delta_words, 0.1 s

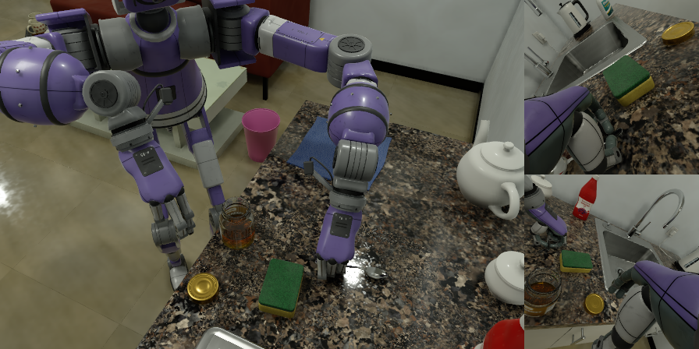R -157 551 452, 0 100 0, 57 0 -82, 73, tips 15 3 125, 24 91 126, 6 90 125, -10 40 66. L 120 699 438, 0 100 0, 27 0 96, 0, tips 18 -36 106, 19 -55 107, 7 -43 67, -10 -40 59. Camera 694, 0 71 70, 100 1 0

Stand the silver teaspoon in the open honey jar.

R right 0 open 1t500500500i500500500m500500500r500500500 L up 15 tipaway 0t500495497i500504498m500500498r500500499
